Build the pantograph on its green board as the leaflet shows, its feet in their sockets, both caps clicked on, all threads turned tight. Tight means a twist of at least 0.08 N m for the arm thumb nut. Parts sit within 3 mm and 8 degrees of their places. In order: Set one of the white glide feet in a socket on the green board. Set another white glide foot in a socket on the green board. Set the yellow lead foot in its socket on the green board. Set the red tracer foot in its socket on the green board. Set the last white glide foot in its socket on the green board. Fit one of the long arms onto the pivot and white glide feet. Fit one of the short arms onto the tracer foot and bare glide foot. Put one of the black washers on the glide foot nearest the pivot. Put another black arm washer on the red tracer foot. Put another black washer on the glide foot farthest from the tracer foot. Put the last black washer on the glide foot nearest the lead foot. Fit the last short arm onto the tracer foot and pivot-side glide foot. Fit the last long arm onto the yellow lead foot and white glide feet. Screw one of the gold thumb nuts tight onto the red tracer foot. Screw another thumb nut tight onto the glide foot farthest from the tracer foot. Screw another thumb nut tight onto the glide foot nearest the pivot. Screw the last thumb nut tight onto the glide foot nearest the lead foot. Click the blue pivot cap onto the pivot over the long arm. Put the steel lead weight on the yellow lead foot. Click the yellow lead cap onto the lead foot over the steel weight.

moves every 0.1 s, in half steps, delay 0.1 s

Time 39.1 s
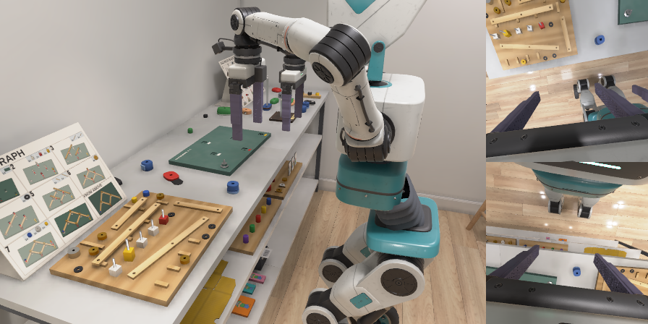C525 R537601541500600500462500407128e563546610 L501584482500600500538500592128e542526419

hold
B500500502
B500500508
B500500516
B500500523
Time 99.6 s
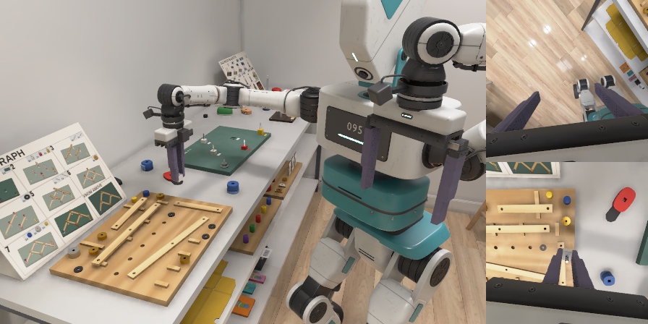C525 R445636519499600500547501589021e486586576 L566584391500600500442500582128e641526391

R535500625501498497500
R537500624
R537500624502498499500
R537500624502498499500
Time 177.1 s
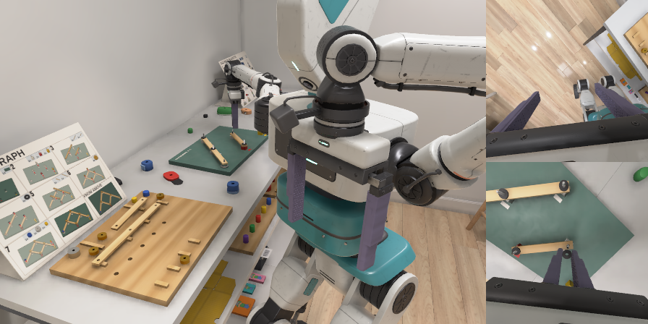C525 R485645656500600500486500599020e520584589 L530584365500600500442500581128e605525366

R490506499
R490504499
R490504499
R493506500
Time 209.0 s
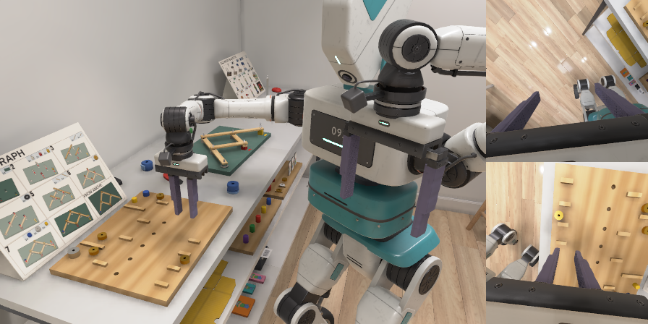C525 R459637460500600501406500535035e464586532 L555584383500600500442500581128e630526384

R501544417498486501500
R499542450497490502500
R497528479497494502500
hold
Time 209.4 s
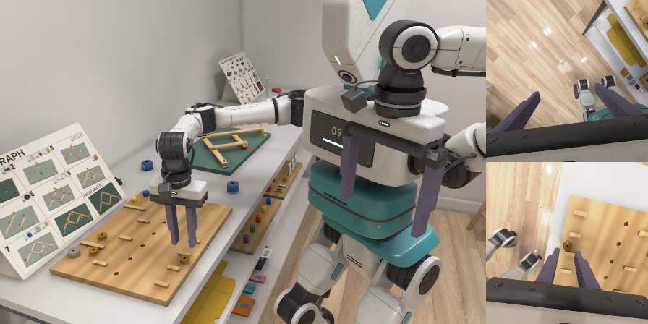C525 R460646441500600501403500525035e466588515 L555584382500600500442500581128e630526384

R497502499
hold
hold
R500510500500508500500
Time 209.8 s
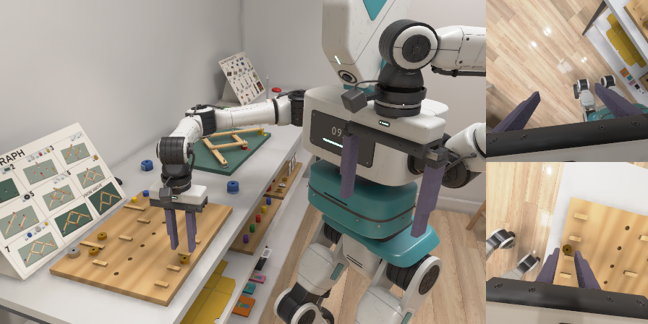C525 R460647440500600500403500524035e466589514 L555584383500600500442500581128e630526383

R500522500500516500500
R498534501500516500500
R498540501500512500500
R500534500500508500500
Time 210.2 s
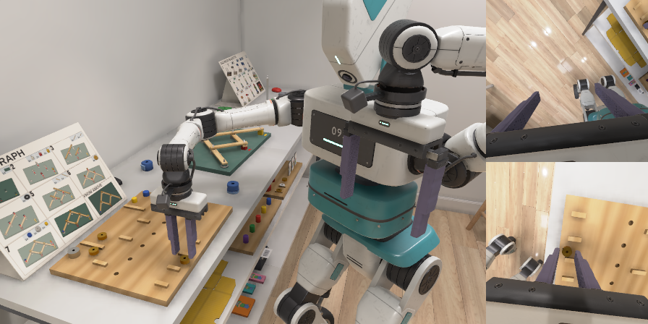C525 R459653440500600500406500534035e466591515 L555584383500600500442500581128e630526383

R500524500
R500512500
hold
hold
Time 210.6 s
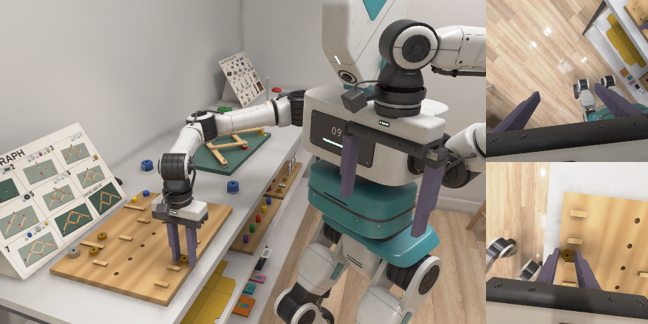C525 R459657440500600500407500536035e466594515 L555584383500600500442500581128e630526383

R500500500500500500465
hold
hold
hold
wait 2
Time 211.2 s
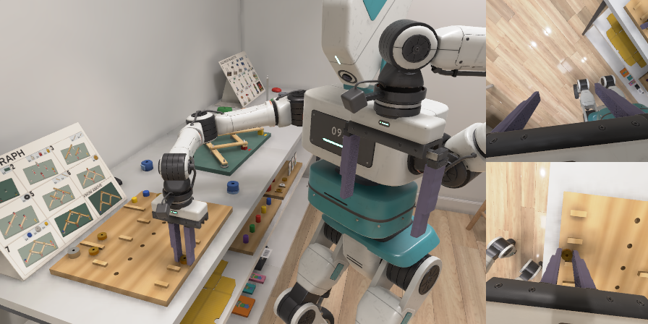C525 R459657440500600500407500536025e466594515 L555584383500600500442500581128e630526383

hold
R500486500
R500466500
R500454500
R500454500
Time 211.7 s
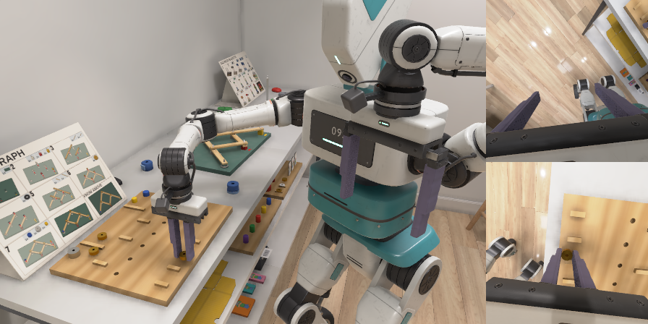C525 R459652440500600500407500536025e466592515 L555584383500600500442500581128e630526383

R500468500
hold
hold
hold
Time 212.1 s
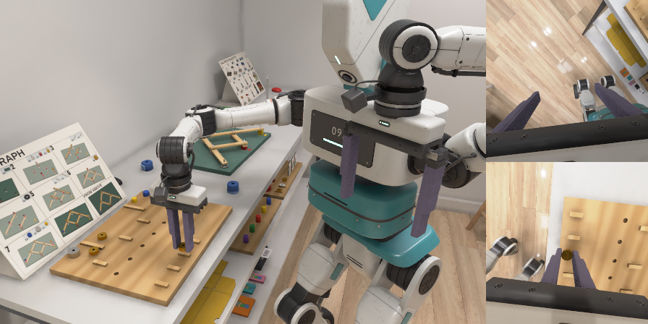C525 R459647440500600500407500536025e466589515 L555584383500600500442500581128e630526383

R500500500
R500492500
R500470500
R500452500
R500450500
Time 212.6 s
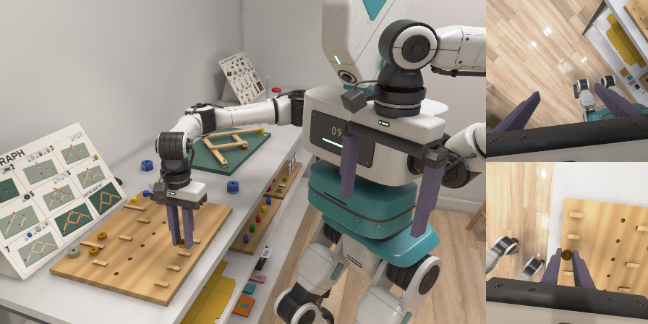C525 R459643440500600500407500536025e466588514 L555584383500600500442500581128e630526383

R500462500
R500480500
hold
hold
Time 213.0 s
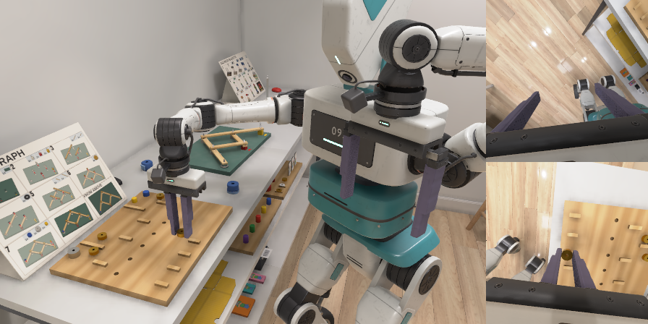C525 R459636440500600500407500536025e466584514 L555584383500600500442500581128e630526383

hold
B494500500
B481500500
B468500500
B464500500
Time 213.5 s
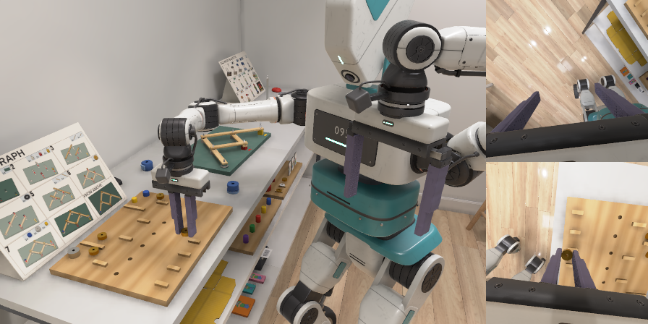C525 R463637443500600501407500536025e469584515 L559584385500600500442500581128e632526385

B471500500
hold
hold
hold
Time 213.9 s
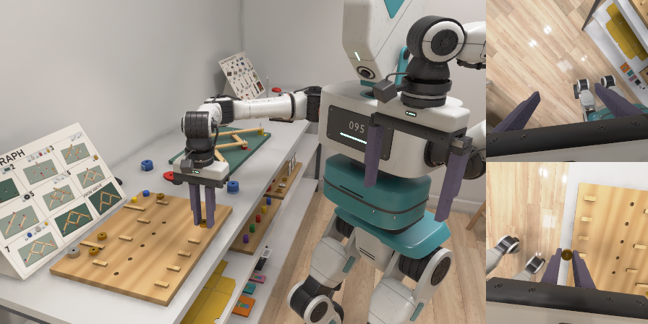C525 R472636449499600500407499536025e478584523 L568584392499600500442500581128e642526392

hold
hold
hold
hold
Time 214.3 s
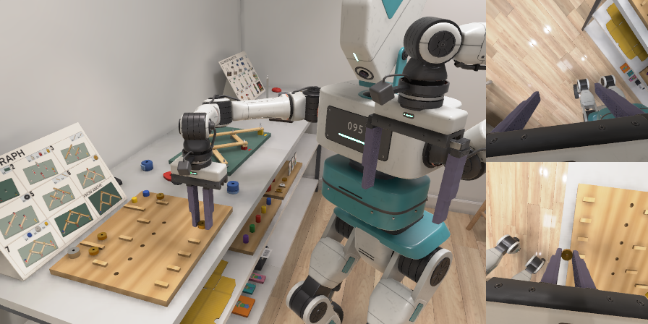C525 R471636449500600500407500536025e478584522 L567584391500600500442500581128e642526392

hold
R496500532500494500500
R490500568500490500500
R486500600499486498500
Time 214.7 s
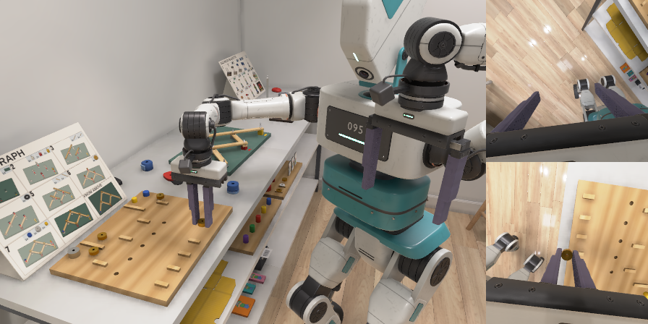C525 R471636453499600500406499533025e477584524 L567584391500600500442500581128e642526392

R485500619501480497500
R484500629502478499500
R482500630502480499500
R482500630502480499500
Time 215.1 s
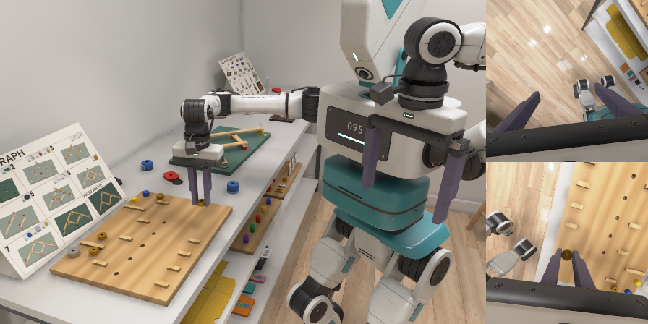C525 R467636479499600499402499519025e477586549 L567584391500600500442500581128e642526392

R485500631502480499500
R488498631502480499500
R493500633502480499500
R498500633502478499500
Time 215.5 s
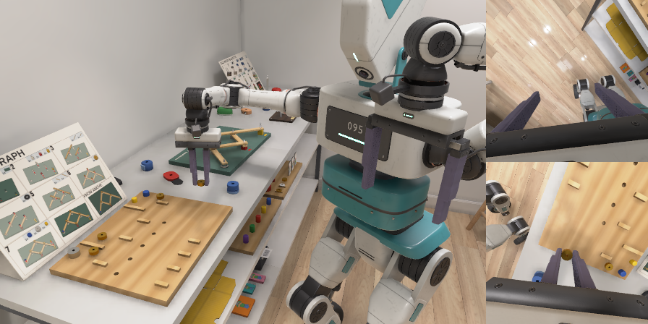C525 R464636508499600499400499504025e486586575 L567584391500600500442500581128e642526392

R501500631502478499500
R507500629502480499500
R512500629502480499500
R519498630502478499500
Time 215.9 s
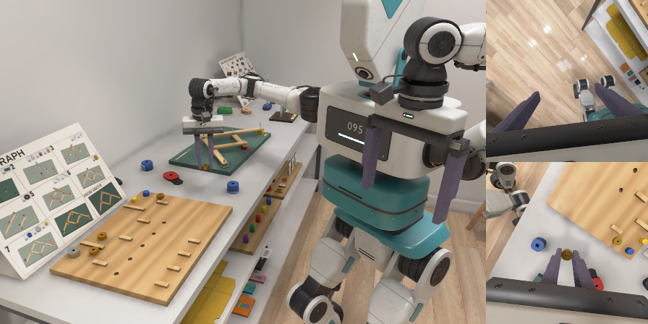C525 R465636537499600499401499488025e503584597 L567584391500600500442500581128e642526392

R525500628502478499500e601492560
R530500628502478499500
R533500626502478499500
R539500625502478499500
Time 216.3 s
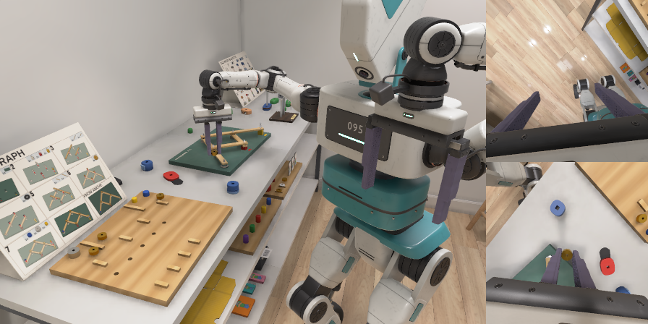C525 R471636565500600499404500472025e526581611 L567584391500600500442500581128e642526392

R545500624502478499500e601496520
R547500623502478499500e595504513
R546500621502478499500e586504506
R546502621502480499500e576500500
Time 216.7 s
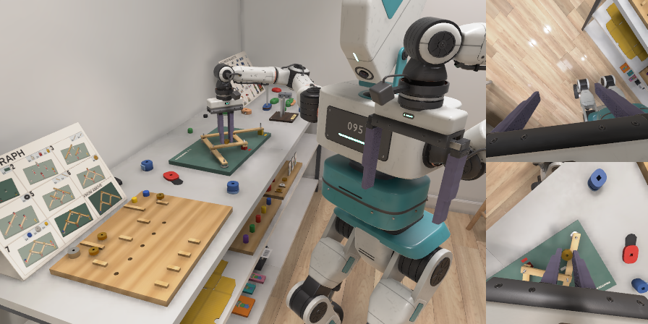C525 R481636593500600499410500456025e549580615 L567584391500600500442500581128e642526392

R548506620502482499500e565506497
R543516616502480499500
R536524606503480501500
R524528578503484501500
